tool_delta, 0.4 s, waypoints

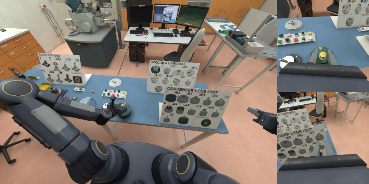R 535 395 213, 23 57 79, 96 0 -28, 18. L -120 613 382, 29 62 73, 93 0 -37, 31. Base. Camera 729, 0 77 64, 100 0 0

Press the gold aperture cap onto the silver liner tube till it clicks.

R500500500 L546501463500500500514 B500500500
